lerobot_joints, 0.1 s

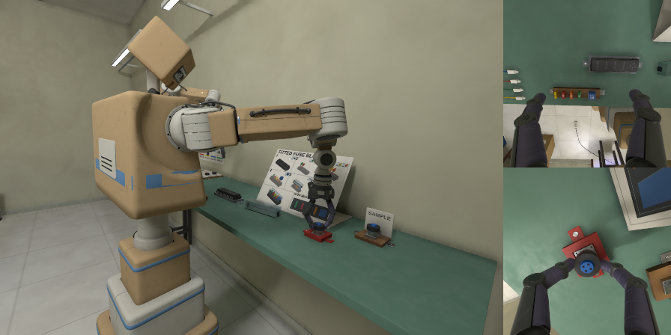R joints 102 45 -112 86 -76 8 163, 429 -379 843, 0 0 -100, 84 -54 0, 34, tips 0 -25 145, 0 25 146. L joints 133 21 -130 80 -75 41 -129, 454 280 1027, 0 0 -100, 0 -100 0, 126, tips 0 75 146, 0 -74 147. Torso joints 453. Base. Camera -264 -746 1168, 69 71 -17, 72 -69 2
{"right_j1.pos": 102.3, "right_j2.pos": 45.1, "right_j3.pos": -112.3, "right_j4.pos": 85.7, "right_j5.pos": -75.5, "right_j6.pos": 8.5, "right_j7.pos": 163.0, "right_grip.pos": 27, "right_thumb_x.pos": 0.0, "right_thumb_y.pos": -25.1, "right_thumb_z.pos": 145.5, "right_index_x.pos": 0.0, "right_index_y.pos": 25.2, "right_index_z.pos": 145.7, "left_j1.pos": 133.2, "left_j2.pos": 20.9, "left_j3.pos": -130.2, "left_j4.pos": 79.9, "left_j5.pos": -75.1, "left_j6.pos": 41.2, "left_j7.pos": -129.3, "left_grip.pos": 100, "left_thumb_x.pos": 0.0, "left_thumb_y.pos": 74.6, "left_thumb_z.pos": 146.0, "left_index_x.pos": 0.0, "left_index_y.pos": -74.0, "left_index_z.pos": 146.6, "t1.pos": 452.6, "forward.pos": 0.0, "left.pos": 0.0, "turn_left.pos": 0.0}

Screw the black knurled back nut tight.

{"right_j1.pos": 102.3, "right_j2.pos": 45.1, "right_j3.pos": -112.4, "right_j4.pos": 85.7, "right_j5.pos": -75.4, "right_j6.pos": 8.4, "right_j7.pos": 162.8, "right_grip.pos": 29, "right_thumb_x.pos": 0.0, "right_thumb_y.pos": -27.4, "right_thumb_z.pos": 145.5, "right_index_x.pos": 0.0, "right_index_y.pos": 27.4, "right_index_z.pos": 145.7, "left_j1.pos": 133.3, "left_j2.pos": 20.9, "left_j3.pos": -130.2, "left_j4.pos": 79.9, "left_j5.pos": -75.1, "left_j6.pos": 41.2, "left_j7.pos": -129.3, "left_grip.pos": 100, "left_thumb_x.pos": 0.0, "left_thumb_y.pos": 74.6, "left_thumb_z.pos": 146.0, "left_index_x.pos": 0.0, "left_index_y.pos": -74.0, "left_index_z.pos": 146.6, "t1.pos": 452.5, "forward.pos": 0.0, "left.pos": 0.2, "turn_left.pos": 0.0}
